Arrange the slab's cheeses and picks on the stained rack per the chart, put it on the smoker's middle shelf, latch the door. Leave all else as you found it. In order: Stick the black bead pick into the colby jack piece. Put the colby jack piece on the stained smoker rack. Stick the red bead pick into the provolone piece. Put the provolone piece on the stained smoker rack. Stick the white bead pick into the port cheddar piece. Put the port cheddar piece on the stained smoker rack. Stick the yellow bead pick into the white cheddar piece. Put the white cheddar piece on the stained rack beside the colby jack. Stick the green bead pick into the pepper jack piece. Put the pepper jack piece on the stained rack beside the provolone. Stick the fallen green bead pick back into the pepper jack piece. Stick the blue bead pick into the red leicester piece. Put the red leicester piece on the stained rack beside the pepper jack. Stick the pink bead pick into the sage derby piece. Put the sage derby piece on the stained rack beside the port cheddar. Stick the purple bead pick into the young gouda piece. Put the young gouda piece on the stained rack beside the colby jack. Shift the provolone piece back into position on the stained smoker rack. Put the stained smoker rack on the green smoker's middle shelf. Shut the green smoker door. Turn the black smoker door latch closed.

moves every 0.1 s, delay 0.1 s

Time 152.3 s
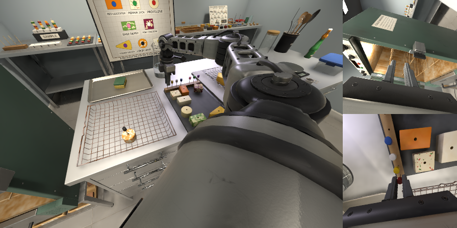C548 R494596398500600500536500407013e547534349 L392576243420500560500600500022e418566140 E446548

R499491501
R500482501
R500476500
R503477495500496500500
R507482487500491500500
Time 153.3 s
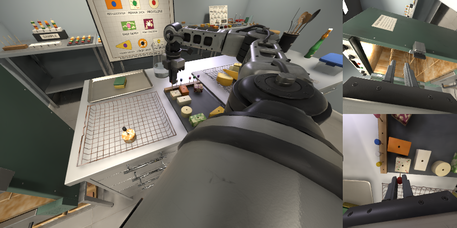C548 R502584381499600501566501425013e562530343 L392576243420500560500600500022e418566140 E446548

R522499455499473500500
R522499455499473500500
R522499455499473500500
R520499459499475499500e526500477
R517500466500478499500e521502480
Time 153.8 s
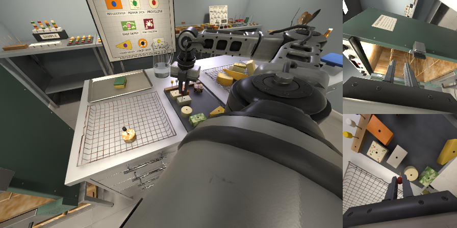C548 R514583357499600500594501465013e580528331 L392575243420500560500600500022e418566140 E446548

R511505478499486500500
R505510488
R502509496499499500500
hold
hold
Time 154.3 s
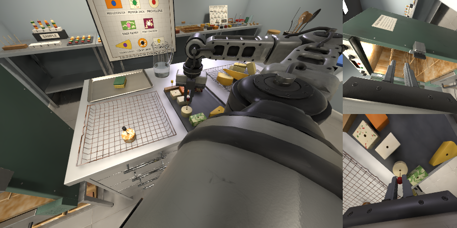C548 R518585348499600499598501482013e586527325 L392575243420500560500600500022e418566140 E446548

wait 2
R500501501
R501503502
R501507502
R500509502
R500511500
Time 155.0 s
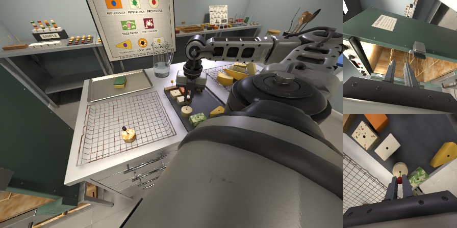C548 R518587349499600499598501482013e586527325 L392575243420500560500600500022e418566140 E446548

R500511500
R500509500
R500507500500500500540
R500503500500500500540
R500500500501500500540
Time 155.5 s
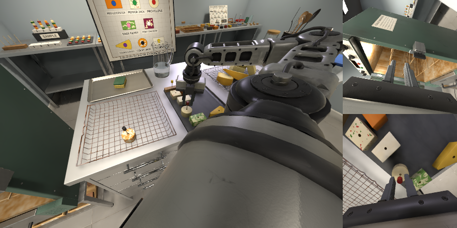C548 R518592349499600499598501482040e586527325 L392575243420500560500600500022e418566140 E446548

R500499500501500500517
R500499500500500500500
hold
hold
hold
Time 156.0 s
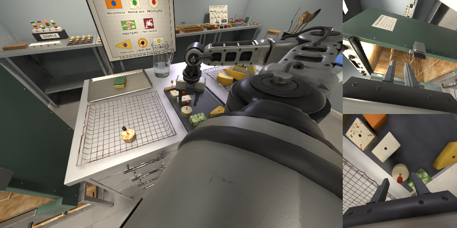C548 R518592349499600500598501482070e586527325 L392575243420500560500600500022e418566140 E446548

hold
hold
R500506499
R500513497501500499500
R499521498
R499526499
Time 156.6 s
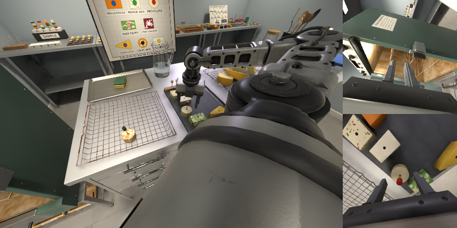C548 R518595348500600501598500482070e585527326 L392575243420500560500600500022e418566140 E446548

R500524499
R501517499500500500479
R501508500
R500503500
hold
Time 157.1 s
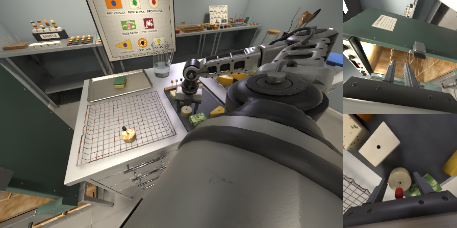C548 R518604348500600501598500482070e583527328 L392575243420500560500600500022e418566140 E446548

R500500500
hold
R500498500
R500491500500500500496
R497484501
R481481507
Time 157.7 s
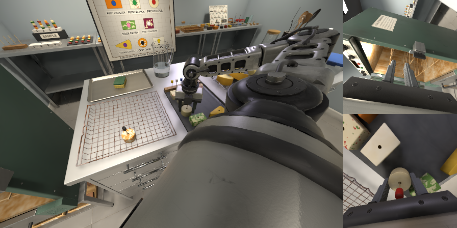C548 R518602348500600501598500482053e583527327 L392575243420500560500600500022e418566140 E446548

R463483515
R449490521
R442496523e448509537
R439499523e442506533
R438500524e441503526
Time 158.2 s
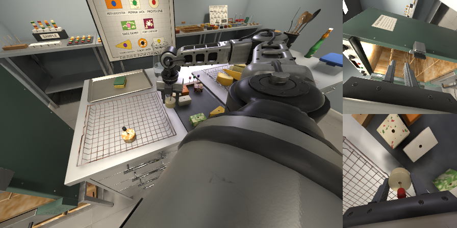C548 R495597358501600500598499482053e567531340 L392575243420500560500600500022e418567140 E446548

R439500524
R441501523
R450509520
R462517516
R479521509
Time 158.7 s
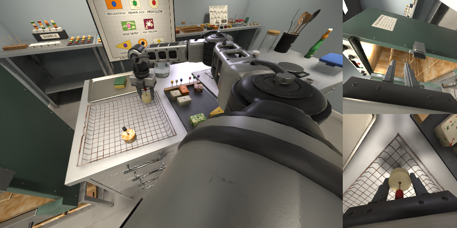C548 R465599369501600500598499482053e536534350 L392576243420500560500600500022e418566140 E446548

R493520504
R500514502
R501507501500501500513
hold
R500500499500500500500
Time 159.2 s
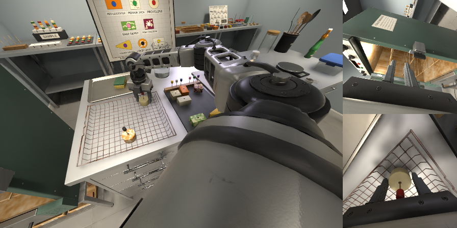C548 R461607371500600500598500481066e529537350 L392576243420500560500600500022e418566140 E446548

hold
hold
hold
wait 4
R501500501
hold
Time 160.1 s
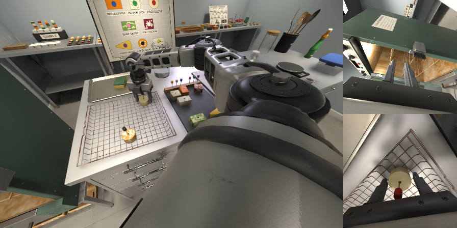C548 R461606371500600500598500481066e529537350 L392576243420500560500600500022e418566140 E446548

hold
hold
R500492500
R501481500
R502467501500500501500
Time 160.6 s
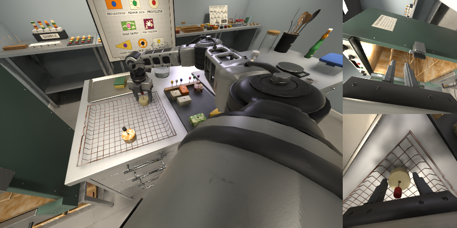C548 R462604371500600500598500481066e529537350 L392576243420500560500600500022e418566140 E446548

R505460503499501501464
R512467509499507500500
R521481515500515500500
R531492522500522500500
R539497527500525500500
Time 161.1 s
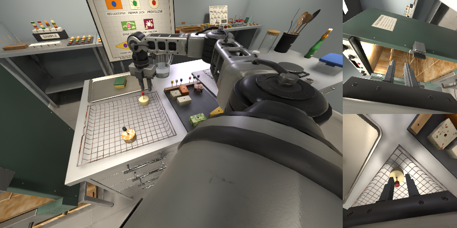C548 R468589376499600500594501467030e535532351 L392576243420500560500600500022e418566140 E446548

R543500529500527499500
R543500530500527500500e524496496
R543499530500527500500
R543498530500527500500
R542499530500527500500
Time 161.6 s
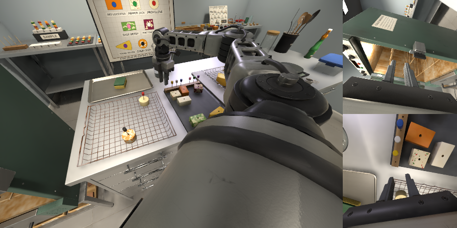C548 R491589391499600500567500426030e548531348 L392576243420500560500600500022e418567140 E446548

R539499528500526500500
R531499521500520499500
R521499514500513499500
R509500507
R502500502
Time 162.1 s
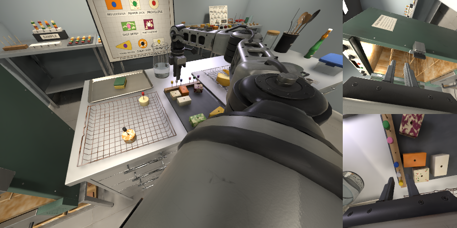C548 R508588403500600500536500407030e553531347 L392576243420500560500600500022e418567140 E446548

R500500500501500500500
hold
R500500500500500500500
hold
hold
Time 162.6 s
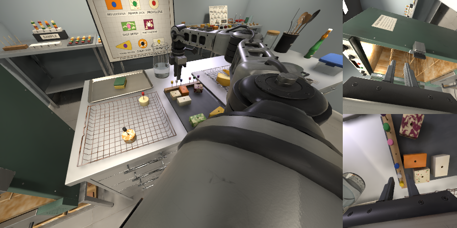C548 R508589403500600500536500407030e554531347 L392576243420500560500600500022e418567140 E446548

R499507501
R499514501
R499517501
R500516500
R500511500
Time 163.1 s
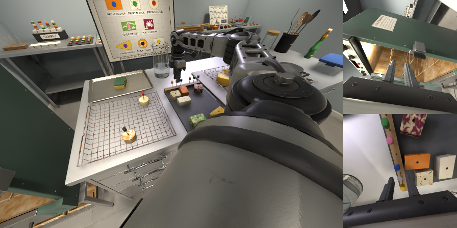C548 R507594403500600500536500407030e553532347 L392576243420500560500600500022e418567140 E446548

R500505500500500500480
R500501500
hold
hold
hold
hold
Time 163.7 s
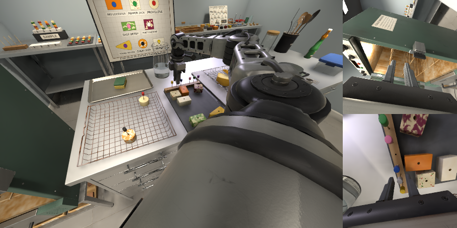C548 R507596403500600500536500407030e552533347 L392576243420500560500600500022e418567140 E446548

hold
hold
hold
R500496501
R500491501
R500483501
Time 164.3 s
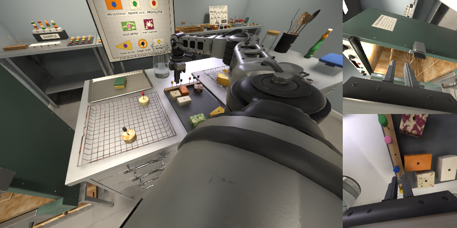C548 R508596403500600500536500407013e552533347 L392576243420500560500600500022e418567140 E446548

R499475501
R499465500
R501459499500498500500
R511467499500490500500
R522481498500480500500
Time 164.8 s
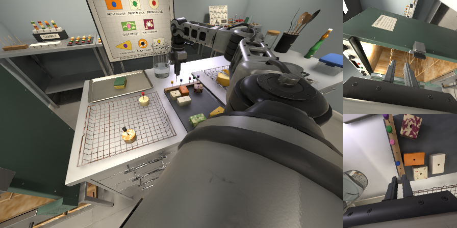C548 R508581403500600500537501407013e553530347 L392576243420500560500600500022e418567140 E446548

R533497497500470500500
R540508497500463499500
R543513497499461499500
R543513496499460500500
R541513496500459500500
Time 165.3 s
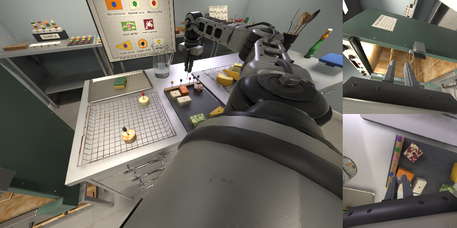C548 R525579402500600500580500440013e565529342 L392576243420500560500600500022e418567140 E446548

R537513497500462500500
R525513498500475500500e513502491
R513513499500489500500e507503495
R504509500e503502498
Re500500500
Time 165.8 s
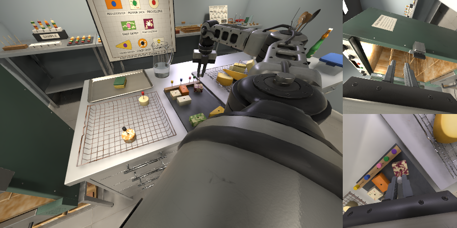C548 R541585400500600500599500488013e574529336 L392575243420500560500600500022e418566140 E446548

hold
hold
R500503500
R500506500
R500511500
R499514500
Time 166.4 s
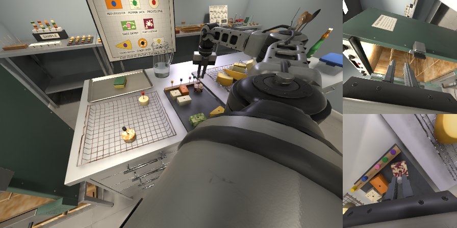C548 R541587400500600500599500489013e574529336 L392575243420500560500600500022e418566140 E446548

R499513500
R500509500500500500540
R500504500500500500540
R500501500500500500540
R500500500500500500515
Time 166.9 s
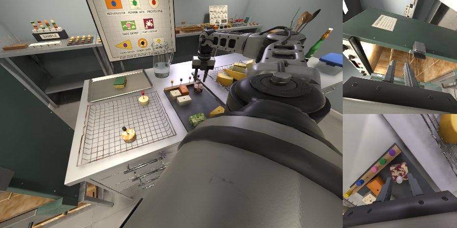C548 R541593400500600500599500489053e574529336 L392575243420500560500600500022e418566140 E446548

hold
hold
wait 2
R500505500
R500513499
R500522499
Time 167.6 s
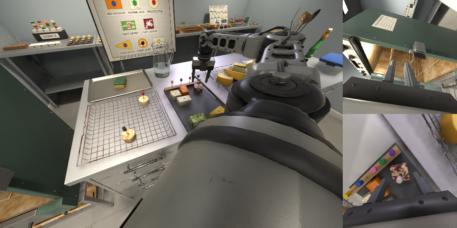C548 R541594400500600500599500489068e574529336 L392575243420500560500600500022e418566140 E446548

R500527499
R500523500
R500516500501500500481
R500508500
hold
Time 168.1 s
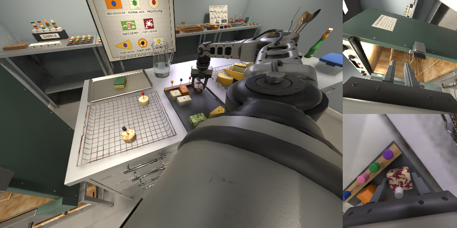C548 R541605400500600500599500489051e572530337 L392575243420500560500600500022e418566140 E446548

hold
R500500499
R500493499499500500497
R499483499
R492467495
R482458488500499500500
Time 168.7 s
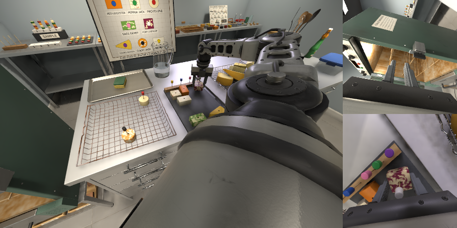C548 R540600399500600500599500489051e573530337 L392575243420500560500600500022e418566140 E446548

R469469478500495500500
R457488470500491500500
R449501465500490500500
R446506463500491500500
R445509462500492500500
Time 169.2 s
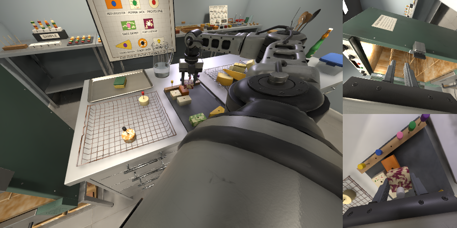C548 R520590385500600500600500501051e574529336 L392575243420500560500600500022e418566140 E446548

R446509462499492501500
R446509462499492501500
R446509462500491500500e469505517
R446509462500491500500e464506516
R446507463500492500500e460507515
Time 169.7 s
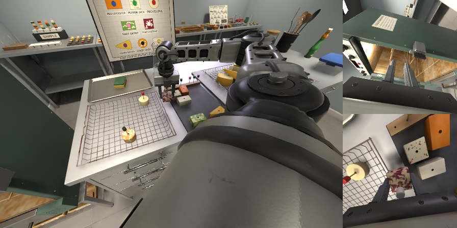C548 R491596365500600501599499517051e561532344 L392575243420500560500600500022e418567140 E446548

R446509462499492500500e455509513
R447509463500491501500e451508510
R452510466500492501500e454506507
R460512472500494500500e457509503
R475514483500496500500e472510500
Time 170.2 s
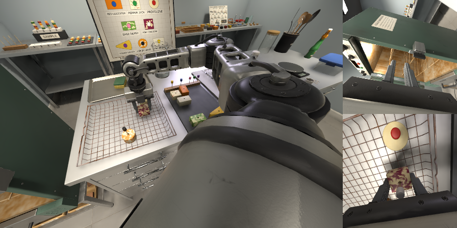C548 R463600346500600500595500531051e537536350 L392575243420500560500600500022e418566140 E446548

R490517493e488508499
R499514499e499503500
R501507500499500500513
hold
hold
